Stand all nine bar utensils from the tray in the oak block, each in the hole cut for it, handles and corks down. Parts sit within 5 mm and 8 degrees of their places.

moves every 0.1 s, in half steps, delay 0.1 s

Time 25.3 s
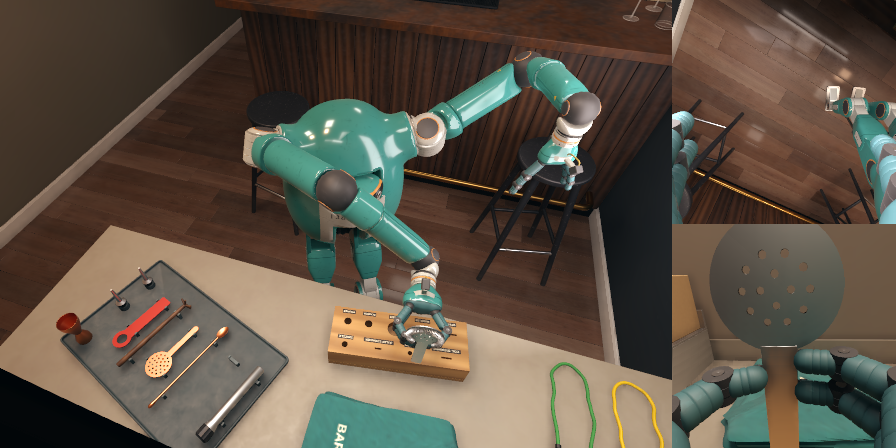C549 R548710343483501401401499517017t500480630i512515630m488514630e503662413 L634686445500600500402500482126t500575645i512426647m488426647e632645517

R512500503
hold
hold
R500500500 B500502501
B499509504
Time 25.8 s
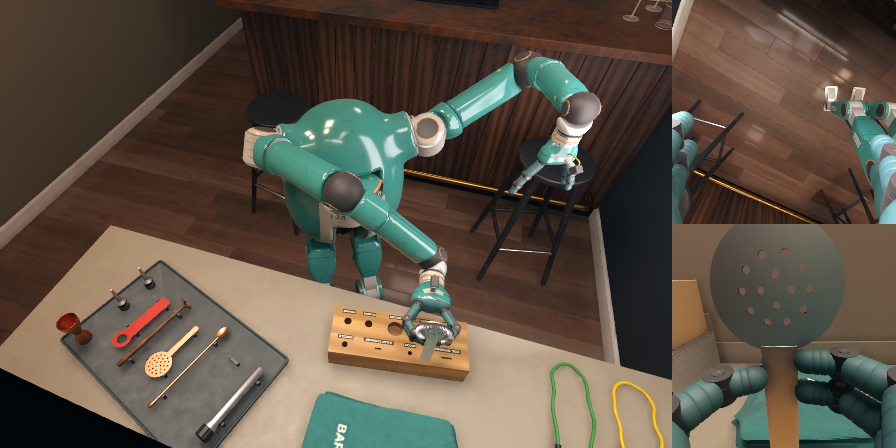C549 R551710344483499401401500517017t500480630i512515630m488514630e504663414 L634686445500600500402500482126t500575645i512426647m488426647e632645517

B498517507
B497523510
B498523510
B498517507
B499508503
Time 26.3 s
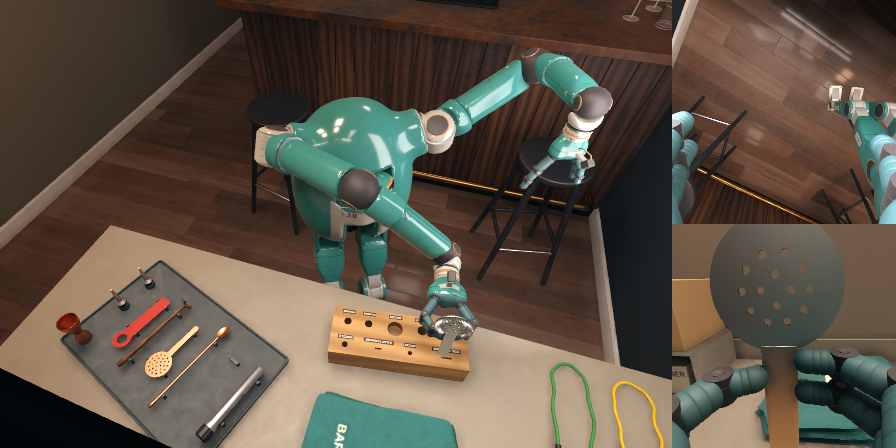C549 R566710348486499401401499514017t500480630i512515630m488514630e517663417 L646686452500600500402500479126t500575645i512426647m488426647e641645524

hold
hold
hold
hold
hold
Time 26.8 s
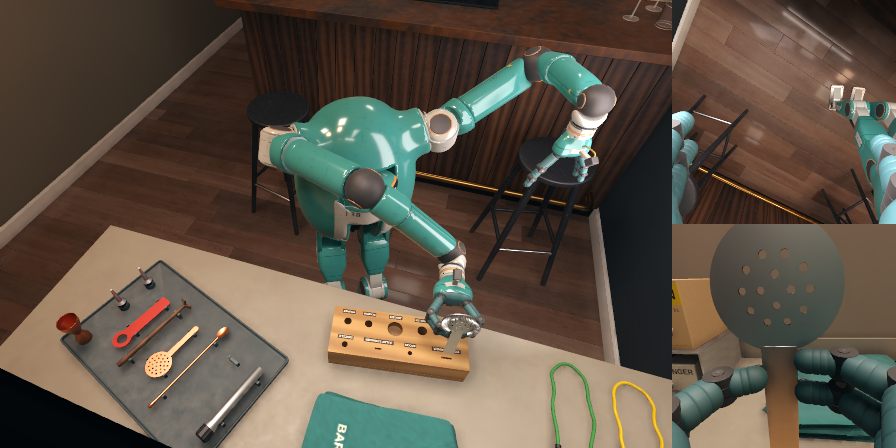C549 R566710348486499401401500514017t500480630i512515630m488514630e517663417 L646686452500600500402500479126t500575645i512426647m488426647e641645525

hold
hold
R500518500
R501536498
R503538499
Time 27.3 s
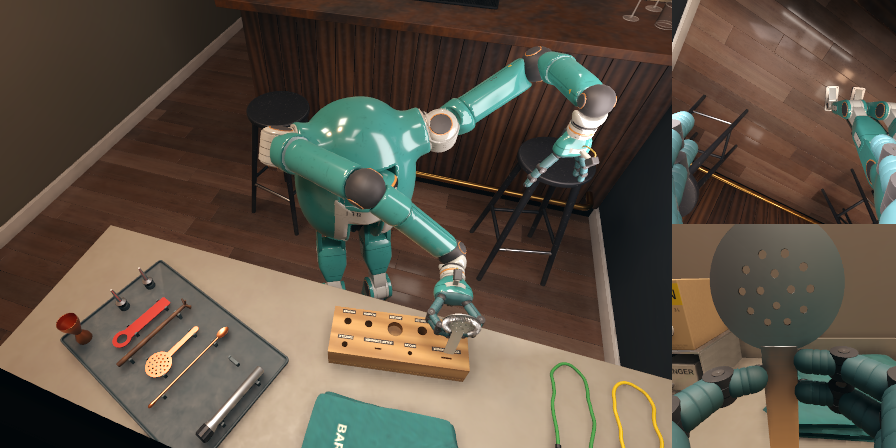C549 R566713348486499401401500514017t500480630i512515630m488514630e517666417 L646686453500600500402500479126t500575645i512426647m488426647e641645525

R500524500
R499514502
R500508500
hold
R500500500
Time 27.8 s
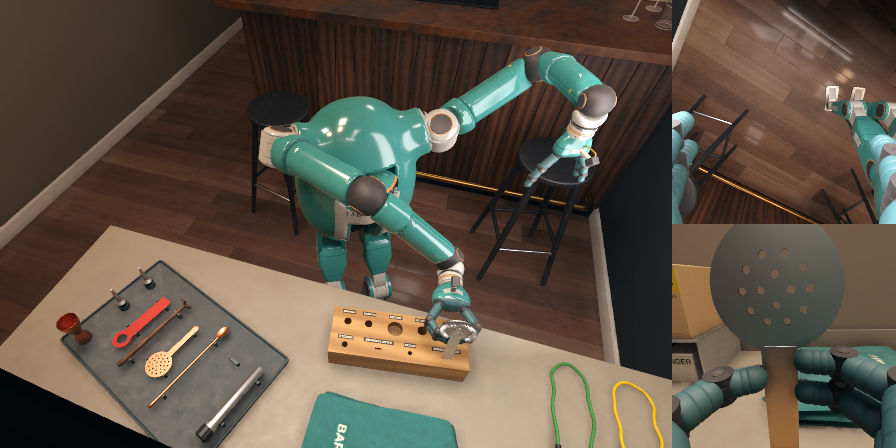C549 R566718348486499401401500514017t500480630i512515630m488514630e518670417 L646686453500600500402500479126t500575645i512426647m488426647e641645525

hold
Rt500503498m500499500
R500500500
R505508508502492501500
R509514512501486503500
R507514509501488503500
